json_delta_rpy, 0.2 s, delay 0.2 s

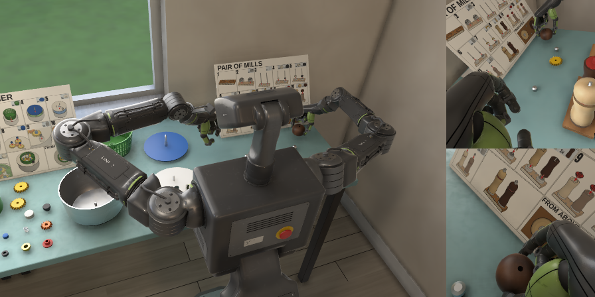R 517 -458 52, -13 28 -95, 92 40 -1, 30, tips 15 15 124, 15 76 125, 6 44 64, -9 40 57, -21 41 52. L 370 -26 217, -28 -28 -92, -71 70 1, 13, tips 18 -27 107, 17 -67 108, 6 -44 74, -10 -40 66, -22 -39 59. Base. Camera -544 342 1079, 68 -30 -67, -35 -94 6

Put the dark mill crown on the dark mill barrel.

{"right": {"position": {"x": -29.8, "y": 29.3, "z": 33.1}, "rotation": {"roll": 0.3, "pitch": 0.1, "yaw": 6.9}, "grip": 0.16}}
